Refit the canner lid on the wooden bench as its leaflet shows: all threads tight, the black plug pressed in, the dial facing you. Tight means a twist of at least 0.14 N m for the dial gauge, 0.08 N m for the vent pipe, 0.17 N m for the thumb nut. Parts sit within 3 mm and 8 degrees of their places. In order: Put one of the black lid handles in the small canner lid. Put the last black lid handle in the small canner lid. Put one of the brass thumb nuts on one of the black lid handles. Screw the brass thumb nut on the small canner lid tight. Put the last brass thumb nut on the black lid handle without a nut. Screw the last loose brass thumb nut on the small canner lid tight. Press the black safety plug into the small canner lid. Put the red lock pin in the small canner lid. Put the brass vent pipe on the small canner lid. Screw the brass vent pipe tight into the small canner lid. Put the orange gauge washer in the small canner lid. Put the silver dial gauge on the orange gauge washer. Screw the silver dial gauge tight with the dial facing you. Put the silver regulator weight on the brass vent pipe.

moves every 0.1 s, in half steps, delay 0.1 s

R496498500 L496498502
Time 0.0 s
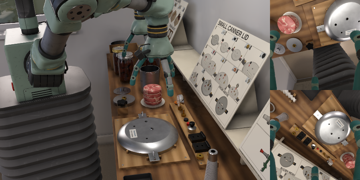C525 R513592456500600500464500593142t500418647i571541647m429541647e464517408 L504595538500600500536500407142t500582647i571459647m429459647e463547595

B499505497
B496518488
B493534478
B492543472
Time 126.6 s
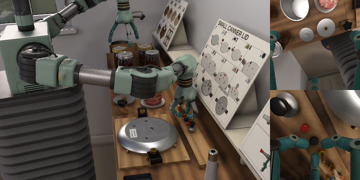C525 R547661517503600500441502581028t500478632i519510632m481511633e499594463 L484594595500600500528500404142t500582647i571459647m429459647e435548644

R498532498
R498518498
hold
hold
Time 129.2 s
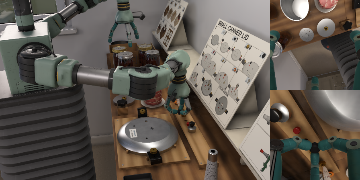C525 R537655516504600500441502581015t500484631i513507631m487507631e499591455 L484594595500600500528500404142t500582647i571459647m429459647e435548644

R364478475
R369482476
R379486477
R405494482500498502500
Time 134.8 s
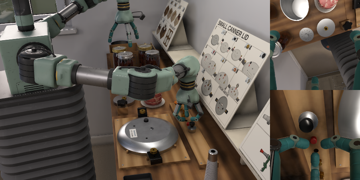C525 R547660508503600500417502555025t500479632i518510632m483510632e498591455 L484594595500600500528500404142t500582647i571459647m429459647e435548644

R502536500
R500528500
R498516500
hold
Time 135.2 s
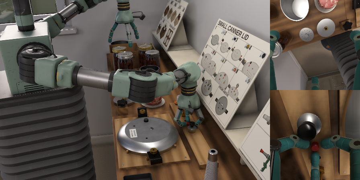C525 R548666508503600500417502555025t500479632i518510632m483510632e498595457 L484594595500600500528500404142t500582647i571459647m429459647e435548644

hold
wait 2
Rt500504500i497498500m503498500
Rt500505500i496498500m504498500
Rt500505500m504498500
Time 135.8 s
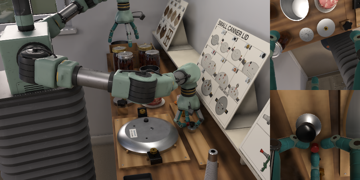C525 R548667508503600500417502555024t500480632i517510632m483510632e498596457 L484594595500600500528500404142t500582647i571459647m429459647e435548644

Rt500504500i496498500m504498500
Rt500504500i496498500m504497500
Rt500504500i496498500m504497500
Rt500500499i499500499m501499499
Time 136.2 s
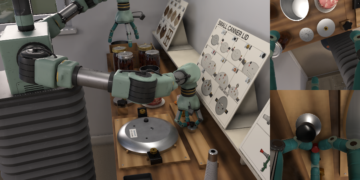C525 R548667508503600500417502555013t500486633i513507632m488507633e498596457 L484594595500600500528500404142t500582647i571459647m429459647e435548644

R498498498t500502498i496498497m504498497
R498496498t500503497i494497496m506497495
R498482498
R496468498i495497497
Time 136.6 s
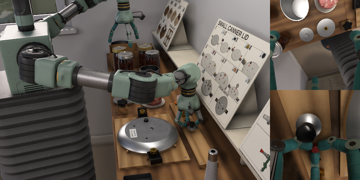C525 R548667508503600500417502555012t500486632i512507632m488507632e498596457 L484594595500600500528500404142t500582647i571459647m429459647e435548644

R492450499m505497497
R484440498
R461428496
R435422493500502500500
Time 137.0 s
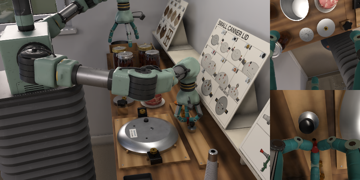C525 R547659508503600501417503555012t500486632i512506632m488507632e498592455 L484594595500600500528500404142t500582647i571459647m429459647e435548644

R404424488500506500500
R382430485500512500500
R367436482500514500500
R361440483500516502500
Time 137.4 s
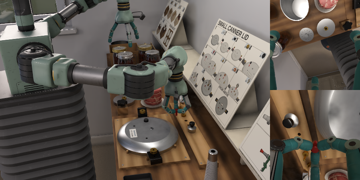C525 R532648506504600500419503558012t500486632i512506632m488507632e496586446 L484594595500600500528500404142t500582647i571459647m429459647e435548644

R361440483500516502500
R361448483498518502500
R362470485498522502500
R368502484500528502500
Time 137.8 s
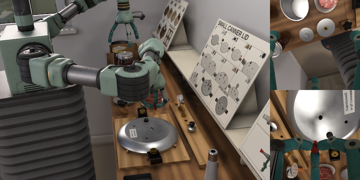C525 R510639503505600500425503566012t500486632i512506632m488507632e493582436 L484594595500600500528500404142t500582647i571459647m429459647e435548644

R386542486500532502500
R412566489500532502500
R445570494500524502500
R470556497500514502500
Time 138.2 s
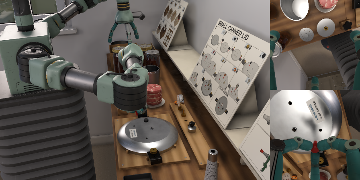C525 R493645501504600499437503577012t500486632i512506632m488507632e490587432 L484594595500600500528500404142t500582647i571459647m429459647e435548644

R486534500
hold
hold
hold
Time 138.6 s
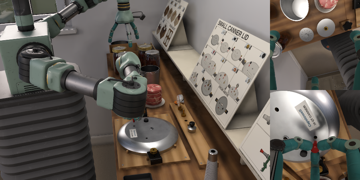C525 R491651501503600499440503580012t500486632i512506632m488507632e490593431 L484594595500600500528500404142t500582647i571459647m429459647e435548644

hold
R500500500
R500504500498502502500
R500508500
R498510500
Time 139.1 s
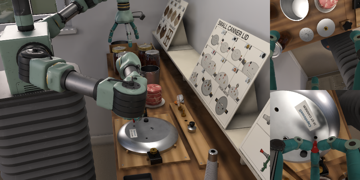C525 R491652501503600499440503580012t500486632i512506632m488507632e489593432 L484594595500600500528500404142t500582647i571459647m429459647e435548644

R498512500
R498512500
R498512500
R498512500
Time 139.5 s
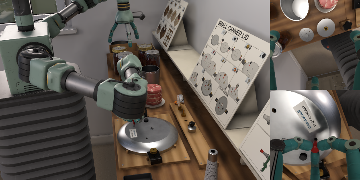C525 R491654501502600498441503580012t500486632i512506632m488507632e489594432 L484594595500600500528500404142t500582647i571459647m429459647e435548644

R498512500
R498512500
R496512500
R496512500
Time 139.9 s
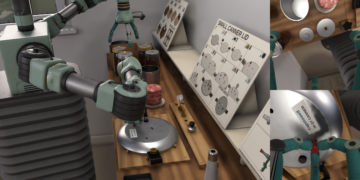C525 R491656501502600498441503580012t500486632i512506632m488507632e489595432 L484594595500600500528500404142t500582647i571459647m429459647e435548644

R496512500
R498512500
R498512500
R498512500
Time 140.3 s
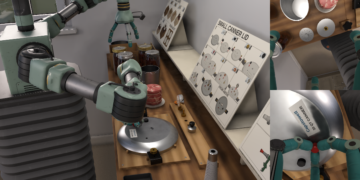C525 R491659501502600498441503580012t500486632i512506632m488507632e489597432 L484594595500600500528500404142t500582647i571459647m429459647e435548644

R498510500
hold
hold
hold
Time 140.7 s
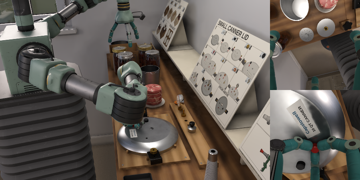C525 R491660501502600498441503580012t500486632i512506632m488507632e489598432 L484594595500600500528500404142t500582647i571459647m429459647e435548644

R498498498t500502499i498499499m502498499
R498496498t500501500i499500500m501500500
Rt500498500i501501500m499501500
R498492500t500497500i502501500m498501500
R500480500
R504464504
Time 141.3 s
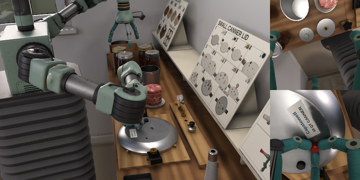C525 R491660501502600498441503580016t500484632i514507632m487508632e489598432 L484594595500600500528500404142t500582647i571459647m429459647e435548644

R530456515500506500500t500499500i501501500m499501500
R557458528502512500500m498501500
R593470544502518498500
R612480552502522496500
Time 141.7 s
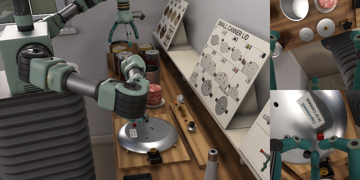C525 R496654504502600499444502583018t500483632i515508632m485509632e490595434 L484594595500600500528500404142t500582647i571459647m429459647e435548644

R625488559502524496500i501501501
R629490560504526496500
R629490560504526496500
R627490558503526494500
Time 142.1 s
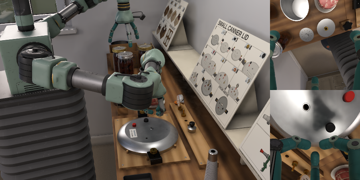C525 R517652513503600500455502589020t500483632i515509633m485509632e495593444 L484594595500600500528500404142t500582647i571459647m429459647e435548644

R617492554503524494500
R604492547503520494500
R580494535504516496500
R557494526502512496500
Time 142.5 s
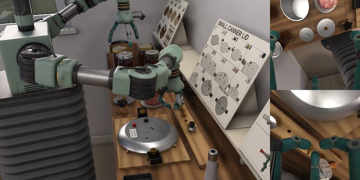C525 R536651522505600501467501595020t500483632i516509633m485509632e499592457 L484594595500600500528500404142t500582647i571459647m429459647e435548644

R532496515
hold
hold
hold
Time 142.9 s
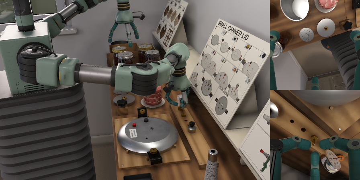C525 R542651525507600501471501596020t500483632i516509633m485509632e500592464 L484594595500600500528500404142t500582647i571459647m429459647e435548644

hold
R504508502
R511520507
R517534512
R518540514
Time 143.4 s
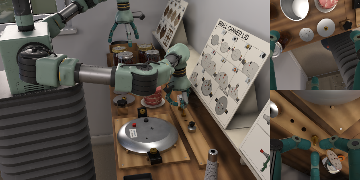C525 R543652525507600501471501596020t500483632i516509633m485509632e500592465 L484594595500600500528500404142t500582647i571459647m429459647e435548644

R515540512
R509536507
R505532506
R500524502
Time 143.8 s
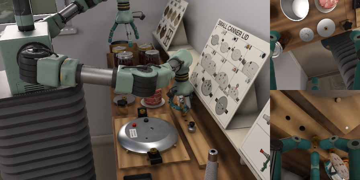C525 R545658527507600501471501596020t500483632i516509633m485509632e500596469 L484594595500600500528500404142t500582647i571459647m429459647e435548644

R500516500
hold
hold
hold
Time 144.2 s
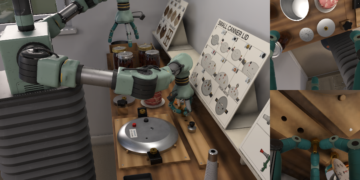C525 R546663527507600501471501596020t500483632i516509633m485509632e499598470 L484594595500600500528500404142t500582647i571459647m429459647e435548644

hold
Rt500505501i496497500m504498501
hold
Rt500505500i495497500m504498500
Rt500505500i495498500m505497500
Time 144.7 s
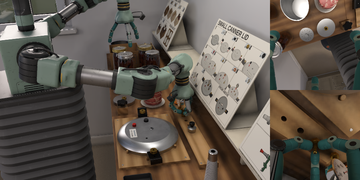C525 R546663527507600501471501596012t500487633i513507633m487507633e499598470 L484594595500600500528500404142t500582647i571459647m429459647e435548644

Rt500505500i495498500m505497500
Rt500505500i495497500
Rt500500499i499499499
Rt500502497i496498496m504498496
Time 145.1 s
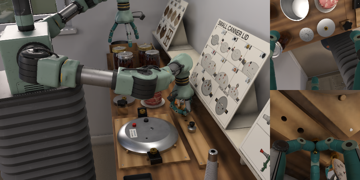C525 R546663527507600501471501596004t500491634i509505634m491505634e499598470 L484594595500600500528500404142t500582647i571459647m429459647e435548644

Rt500505496i493496494m507496494
Rt500507495i491495492m509495492
R496488500i491495494m508495494
R496474500
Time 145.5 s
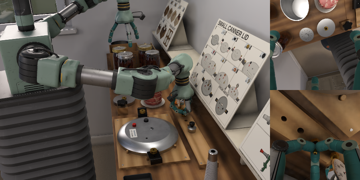C525 R546663527507600501471501596002t500492632i508505632m492505632e499598470 L484594595500600500528500404142t500582647i571459647m429459647e435548644

R488454497
R473438495
R456434485500476500500
R442440468496436500500
